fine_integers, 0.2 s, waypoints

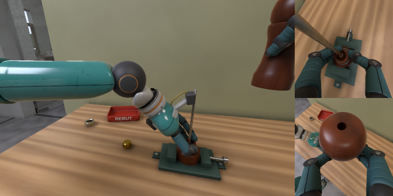R 516 -111 297, 48 46 -75, 70 -71 1, 37, tips 0 -27 145, 12 28 147, -12 27 146. L 514 23 64, 34 -57 -75, -93 -33 -17, 20, tips 0 17 142, 12 -13 143, -12 -29 147. Base. Head 20 19. Camera 196 31 293, 89 32 -33, 34 -94 0
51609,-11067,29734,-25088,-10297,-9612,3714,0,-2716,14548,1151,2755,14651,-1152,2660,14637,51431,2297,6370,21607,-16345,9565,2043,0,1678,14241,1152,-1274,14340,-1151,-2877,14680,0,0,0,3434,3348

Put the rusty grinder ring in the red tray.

51549,-11037,29828,-25090,-10301,-9626,2222,0,-878,14002,1152,1247,14254,-1152,1251,14242,51527,2486,8427,21625,-16339,9600,0,0,-780,12965,1152,-79,13783,-1152,575,13427,1,9,3,3431,3345
